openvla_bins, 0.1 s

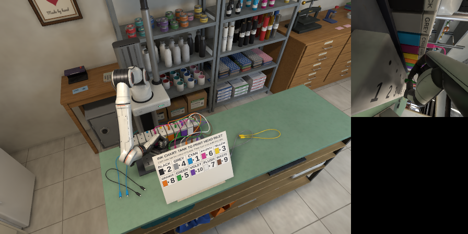R -32 203 1234, 88 32 34, 2 -75 66, 0, tips 22 53 154, 26 80 157, 9 64 89, -14 61 79, -31 59 72. Base. Camera 1960, -7 -68 -73

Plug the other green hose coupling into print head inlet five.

129 129 129 128 128 128 0 128 128 128 128 128 128 128 128 128 128 128 128 128 128 128 128 128 128
